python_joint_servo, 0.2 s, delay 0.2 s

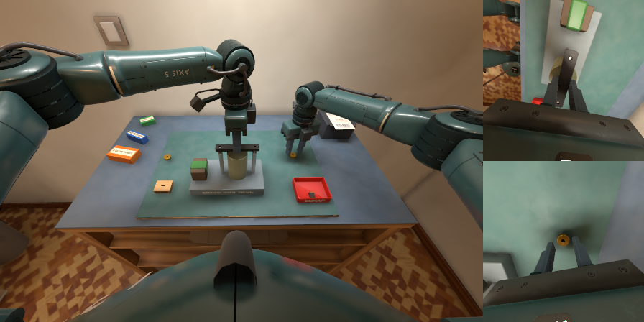R joints 81 28 -91 62 86 -82 -160, 586 -202 48, 0 0 -100, 25 -97 0, 35. L joints 98 12 -94 81 -82 88 158, 484 1 167, 0 0 -100, 100 -1 0, 21. Torso joints 416. Base. Head -1 46. Camera 110 -2 495, 69 -2 -72, -2 -100 0
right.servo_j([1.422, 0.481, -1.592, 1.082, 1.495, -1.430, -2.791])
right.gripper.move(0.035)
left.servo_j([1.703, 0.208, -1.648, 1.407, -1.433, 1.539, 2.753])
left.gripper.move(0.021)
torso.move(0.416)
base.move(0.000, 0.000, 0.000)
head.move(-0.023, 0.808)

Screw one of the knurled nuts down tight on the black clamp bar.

right.servo_j([1.400, 0.472, -1.593, 1.066, 1.484, -1.409, -2.795])
left.servo_j([1.687, 0.208, -1.658, 1.410, -1.447, 1.524, 2.755])
left.gripper.move(0.000)
